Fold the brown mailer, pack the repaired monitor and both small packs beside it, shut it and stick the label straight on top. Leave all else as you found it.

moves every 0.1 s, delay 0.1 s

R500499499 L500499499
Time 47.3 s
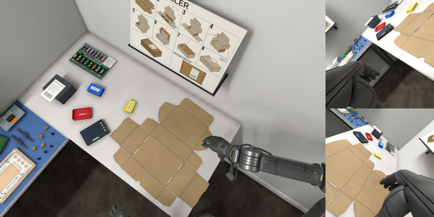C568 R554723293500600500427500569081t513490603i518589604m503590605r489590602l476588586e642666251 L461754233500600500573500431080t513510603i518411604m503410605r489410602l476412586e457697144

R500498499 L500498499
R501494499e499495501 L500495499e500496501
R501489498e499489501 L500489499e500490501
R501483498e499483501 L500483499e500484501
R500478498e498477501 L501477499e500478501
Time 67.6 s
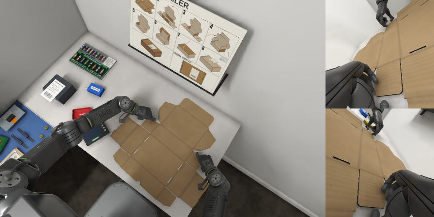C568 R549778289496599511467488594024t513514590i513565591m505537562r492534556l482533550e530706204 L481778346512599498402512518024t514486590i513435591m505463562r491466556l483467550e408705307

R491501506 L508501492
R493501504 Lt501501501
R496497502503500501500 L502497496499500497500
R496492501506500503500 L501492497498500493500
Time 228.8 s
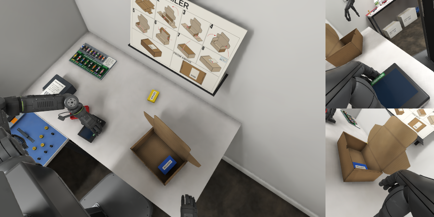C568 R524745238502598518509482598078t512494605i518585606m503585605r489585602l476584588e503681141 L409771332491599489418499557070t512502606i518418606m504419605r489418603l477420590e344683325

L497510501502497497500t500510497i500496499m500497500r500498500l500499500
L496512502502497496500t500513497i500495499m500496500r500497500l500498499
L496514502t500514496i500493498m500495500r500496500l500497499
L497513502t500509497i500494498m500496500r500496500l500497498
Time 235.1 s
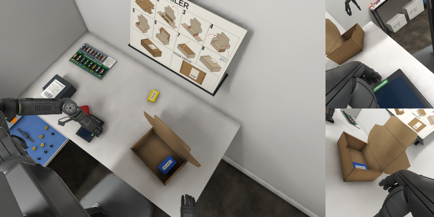C568 R523745238502598518509482598078t512494605i518585606m503585605r489585602l476584588e503681141 L409773327492599493412496547080t504518599i517421607m503421605r489417602l476417589e341680324

L509507459497477497500
L509507459497475496500
L510506457497474495500
L512506455497473495500
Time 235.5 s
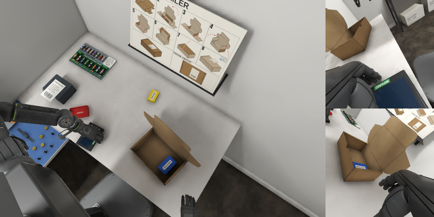C568 R524745238502598518509482598078t512494605i518585606m503585605r489585602l476584588e503681141 L412773316493600493403495524080t499517598i517421607m503421605r489417602l476417589e338680320

L511505457497473494500
L508505463497476495500
L504506475498482495500t514480508
L502507486498489496500t514480508
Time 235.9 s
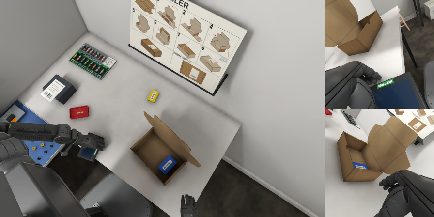C568 R523745238502598518509482598078t512494605i518585606m503585605r489585602l476584588e503681141 L415773305497600491400497497080t498516599i517421607m503421605r489417602l476417589e331689299

L501507493
L500507496
hold
hold
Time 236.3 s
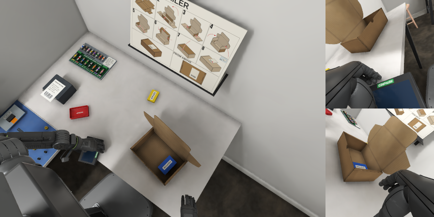C568 R523745238502598518509482598078t512494605i518585606m503585605r489585602l476584588e503681141 L415773303498600491400497492080t497515599i517421607m503421605r489417602l476417589e331690296

hold
hold
hold
hold
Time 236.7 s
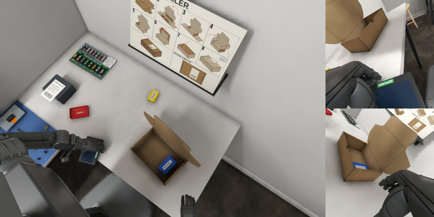C568 R523745238502598518509482598078t512494605i518585606m503585605r489585602l476584588e503681141 L415773303498600491400497491080t497515599i517421607m503421605r489417602l476417589e331690296

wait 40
L499506501
L499504504t513485507i500497499m500497500r500498500l500498499
L499502506t513495504i500490497m500489499r500492499l501496498
L499500506m500490500r500494500l500495497
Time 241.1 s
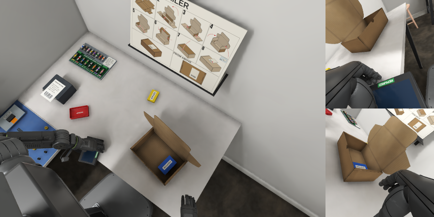C568 R523745238502598518509482598078t512494605i518585606m503585605r489585602l476584588e503681141 L415772304498600490400497491080t500514600i517420607m503420605r489416602l476416588e331689297

L499496504t512501500i501485494m500487497r500490497l500491494
L499492502t512498502i500494498m500496499r500497499l499496498
L500488500t511503498i500489495m500493496r500493496l499492494
L500486499t504506496i500492495m500493495r500493496l500495496
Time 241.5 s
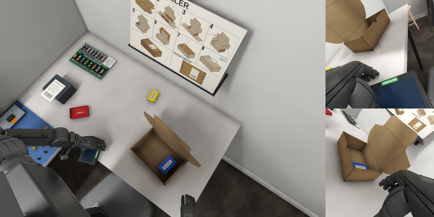C568 R523745238502598518509482598078t512494605i518585606m503585605r489585602l476584588e503681141 L415771305500599490400499491080t513514601i517409604m503408604r489407601l477410584e330687299

L500489499t498506496i500492495m500493496l500495496e498488513
Lt497504498i500496497l500496497e502484527
Li500496497e506482536
Li500497497e509483537
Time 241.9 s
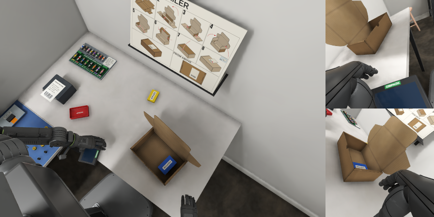C568 R523745238502598518509482598078t512494605i518585606m503585605r489585602l476584588e503681141 L415767305501599490400500490080t513520598i517404601m503401599r489401597l476404579e330683305

Li501497497e511484535
L497500500500504498500t500503498i501493495m500497498r500496497l500497497e512483534
L494500499500511496500t498509493i500489491m500491493r500491493l499496496
L491500498499518493500t499508493i500489491r500493494l498493493
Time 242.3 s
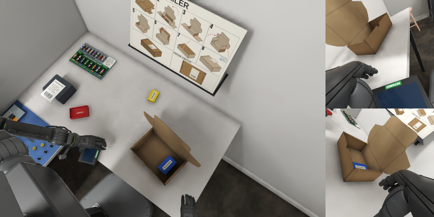C568 R523745238502598518509482598078t512494605i518585606m503585605r489585602l476584588e503681141 L415767305502599490400501493080t513522597i518402600m503399598r489398595l476402578e334677316

L489500498499522492500r500494495
L488500499499523491500t501502498
L487500500499522491500
L487499501499519492500
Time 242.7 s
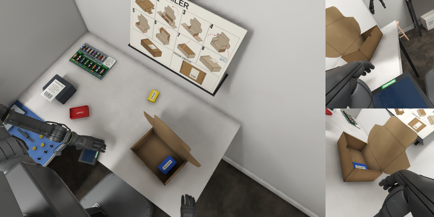C568 R523745238502598518509482598078t512494605i518585606m503585605r489585602l476584588e503681141 L413768304508599488402511517080t513529591i518392592m503392593r489391589l475397572e340670328

L490499501499513495500
hold
hold
hold
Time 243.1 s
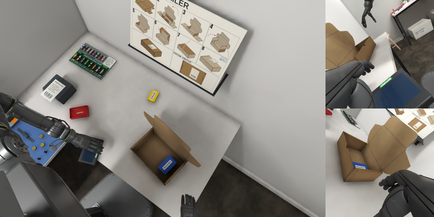C568 R523745238502598517509482598078t512494605i518585606m503585605r489585602l476584588e503681141 L410767304512598485406516530080t513530591i518392592m503392592r489391589l475397572e344668332

hold
hold
L499503496500498500500
L497507493500496500500
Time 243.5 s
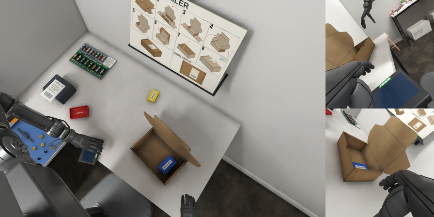C568 R523745238502598518509482598078t512494605i518585606m503585605r489585602l476584588e503681141 L410767304512598485406516530080t513530591i518392592m503392592r489391589l475397572e344668332

L497514493500496500500
L498518496
L499521499
L500521500
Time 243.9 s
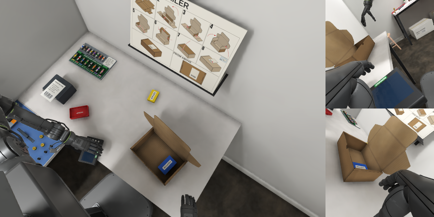C568 R523745238502598518509482598078t512494605i518585606m503585605r489585602l476584588e503681141 L409772302513598485405516527080t513530591i518392592m503392592r489391589l475397572e343673330

L500516500
Lt500498502i500504503m500502502r500502502l501503503
Lt500495504i500506505m500505504r500504504l502505505
Lr500505504l501505505
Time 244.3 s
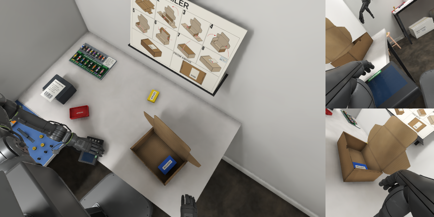C568 R523745238502598517509482598078t512494605i518585606m503585605r489585602l476584588e503681141 L409777303513598485405516527080t513529592i518394593m503392593r489392590l475399575e344676329

Li500506504m500505504r500505504l500505505
Li500507504m500505503r500506504l500505504
Lt500498501i500507504m500505503r500505504l500507506
Lt500497502i500505503m500505503r500505503l500509506
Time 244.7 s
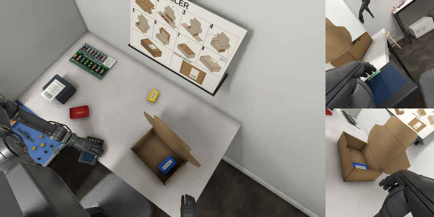C568 R523745238502598518509482598078t512494605i518585606m503585605r489585602l476584588e503681141 L409777303513598485405516527080t513524595i518402599m503399598r489398595l477407582e344676329

Lt500496503i500504503m500504503r500505503l500505504
Lt500496503i500504503m500504503r500506503l500504503
Lt500495503i500505503m500504503r500505503l500504502
Lt500495503i500502501m500505503r500504503l500503502
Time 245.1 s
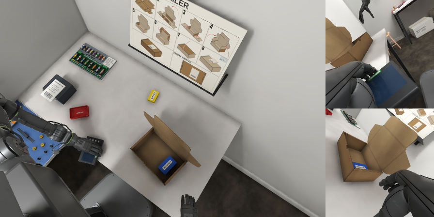C568 R523745238502598518509482598078t512494605i518585606m503585605r489585602l476584588e503681141 L409777303513598486405516527080t513520599i518405602m503404602r489405599l477413586e344676329

Lt500495503i500501500m500505503r500504502l500505503
Lt500495502m500505502r500505502l499505503
Lt500497501m500505501r500506501l500504502
Lt500499500m500505501l500504502
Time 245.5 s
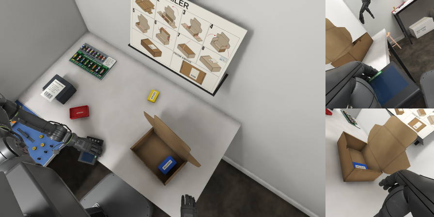C568 R523745238502598518509482598078t512494605i518585606m503585605r489585602l476584588e503681141 L410776303513598486405517527080t513515601i518406602m503410605r489410602l477416588e344676329

Lm500505501r500505500l500505502
Lm500505500r500500501
Lt500489503i500508503m500502500r500502500l499500500
Lt500478505i500513504m500503500r500503501
Lt500470505i500517505m500506501
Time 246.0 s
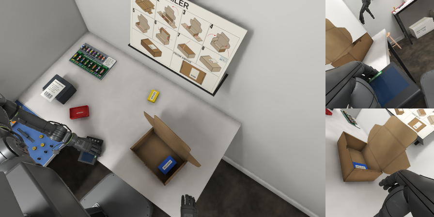C568 R523745238502598518509482598078t512494605i518585606m503585605r489585602l476584588e503681141 L410776303514598486405517527080t513512602i518408603m503413605r489413602l477416588e344676329

L498502499i499518505m500508501r500505501l500502501
Lt500475503m500509501
hold
Lr501506501
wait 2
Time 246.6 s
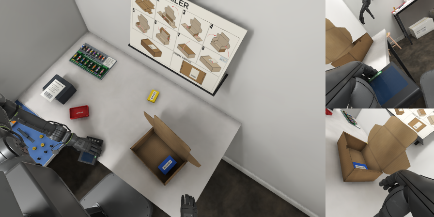C568 R523745238502598518509482598078t512494605i518585606m503585605r489585602l476584588e503681141 L409776302514598485405517527080t514509603i517408603m503412605r489412602l477416588e344675329

hold
Lt498478502i500520505m501511500r501508502l500503501
hold
hold
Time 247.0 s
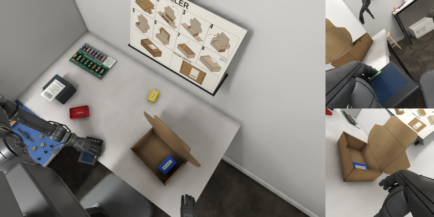C568 R523745238502598518509482598078t512494605i518585606m503585605r489585602l476584588e503681141 L409776302514598485405517527080t515508604i517407602m503411605r489411602l477416588e344676329

L500500500t496479502r501508502
L500497500
L500494499t495480502
L500491499
L500488499
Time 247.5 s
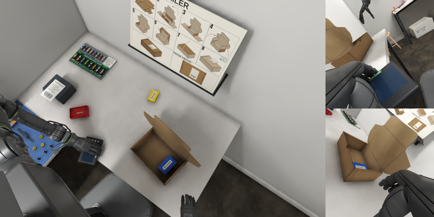C568 R523745238502598517509482598078t512494605i518585606m503585605r489585602l476584588e503681141 L409776303513598486405516527080t514508604i517407603m503411605r489411602l477417588e343675329

L500487499
L500489500t494480502m501513501r501509502
hold
hold
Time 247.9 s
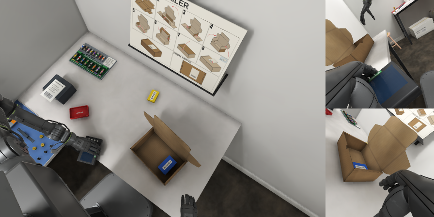C568 R523745238502598518509482598078t512494605i518585606m503585605r489585602l476584588e503681141 L409772302513598486405516527080t513508603i517407603m503411605r489411602l477417588e343672330

hold
hold
L508487514500494500500
L517476528500488500500
L526470541500484500500
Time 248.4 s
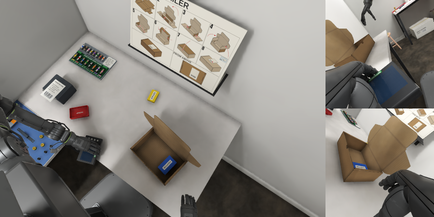C568 R523745238502598518509482598078t512494605i518585606m503585605r489585602l476584588e503681141 L410770305513598486404516524080t512509603i518407603m503411605r489411602l477417588e342670330

L532470547500482500500t496481502
L538472547501481500500
L544474542501481500500
L551475531500481500500e502525492
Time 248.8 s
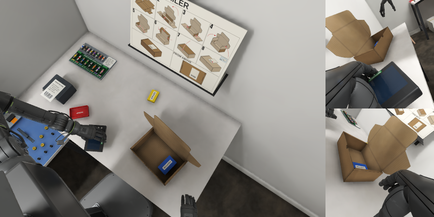C568 R523745238502598517509482598078t512494605i518585606m503585605r489585602l476584588e503681141 L421761319515598489401515504080t512509603i518407603m503411605r489411602l477417588e342668331

L558477521500482499500e506540488
L563478510501481499500e511555481
L565479502501481499500
L565480495501481499500t497482502r501510502
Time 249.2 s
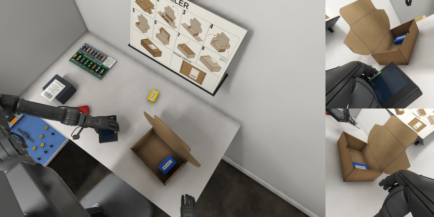C568 R523745238502598517509482598078t512494605i518585606m503585605r489585602l476584588e503681141 L440754325517598491402515484080t512509603i518407603m503411605r489411602l477417588e345683326

L566482491501481499500
L565484485501481499500
L565487479501481499500
L563490472501481499500
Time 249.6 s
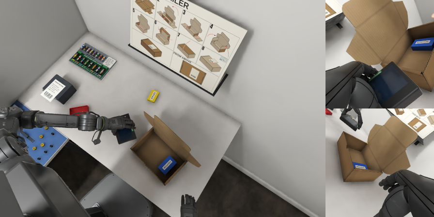C568 R523745238502598517509482598078t512494605i518585606m503585605r489585602l476584588e503681141 L461749322518598496408515464080t513509603i518407603m503411605r489411602l477417588e359706315

L561493467501481500500
L560495464500481500500
L558498462500481499500e571533450
L553508463501481499500e564524450
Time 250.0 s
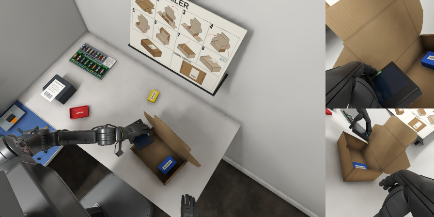C568 R524745238502598517509482598078t512494605i518585606m503585605r489585602l476584588e503681141 L480748313518598499418515445080t513509603i518407603m503411605r489411602l477417588e381722299

L546517467501482499500e555515453
L531516476
L517509486501493499500
hold
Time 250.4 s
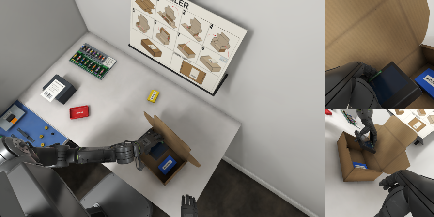C568 R524745238502598518509482598078t512494605i518585606m503585605r489585602l476584588e503681141 L494753303518598503429515432080t513509603i518407603m503411605r489411602l477417588e394725287

hold
hold
L499499499500501500500t498483502m500513501r501511502l499503502
hold
